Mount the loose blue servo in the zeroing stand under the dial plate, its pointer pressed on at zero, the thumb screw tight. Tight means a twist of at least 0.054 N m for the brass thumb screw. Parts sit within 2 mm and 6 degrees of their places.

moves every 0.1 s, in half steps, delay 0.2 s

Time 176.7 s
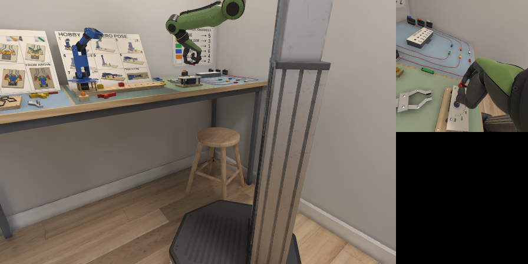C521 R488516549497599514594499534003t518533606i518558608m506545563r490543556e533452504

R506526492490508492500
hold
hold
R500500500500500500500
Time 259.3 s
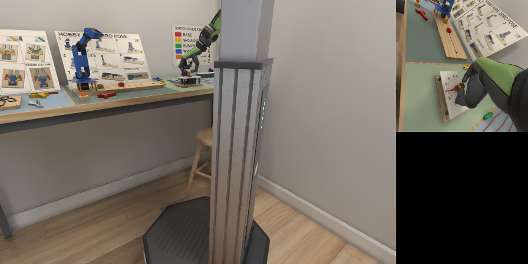C521 R484526545498600504401498511006t518532606i518562608m506543574r490540566e554421535

Rt500499499i500498498m500500499
Rt501502498i501496497m500500497r500500497
Rt501505497i501495496
Rt500503499i500498499m500500497r500500497
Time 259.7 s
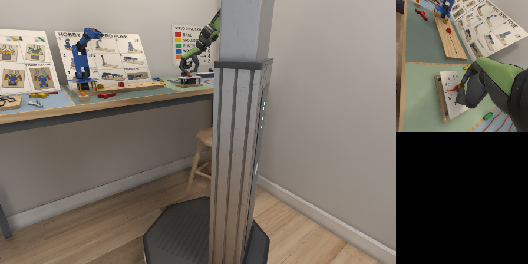C521 R484526545498600504401498511005t518532606i518559608m506543574r490540566e554421535

R498502500498524496500t500503499i500496499m500500497r500500497
R498502502493566491500m500500497
R502500502491600493500m500500497r500501498
R504500501496614499500m500501498
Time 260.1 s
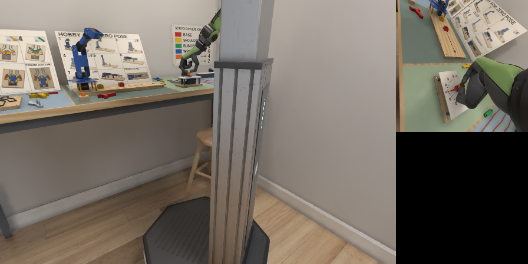C521 R484526545500600502402500522003t517533606i518559607m506543569r490540562e554421534

R506502499502616502500
R506502497502616502500
R504502498500616502500
R500502500498616500500
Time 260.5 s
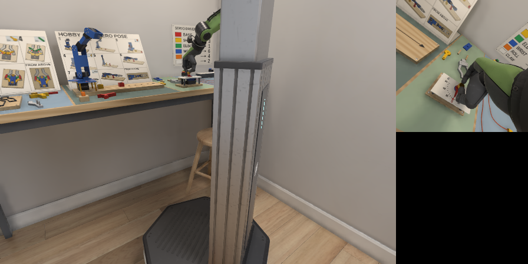C521 R485525545502600498447502585004t518533606i518559608m506544567r490541560e559433525

R500502500498616498500
R502502500498616498500
R502502498502616498500
R502502498506616499500
